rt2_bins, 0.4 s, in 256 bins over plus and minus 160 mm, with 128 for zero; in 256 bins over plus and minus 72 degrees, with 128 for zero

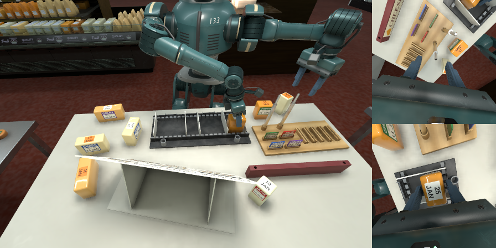R 355 210 86, -6 24 -97, 97 25 1, 57. L 307 418 240, 0 0 -100, -79 -62 0, 57. Base. Camera 894 108 595, -67 -15 -73, -20 98 -2

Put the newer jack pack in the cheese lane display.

0 127 117 171 128 128 128 123 187 107 118 128 127 171 122 128 128 128
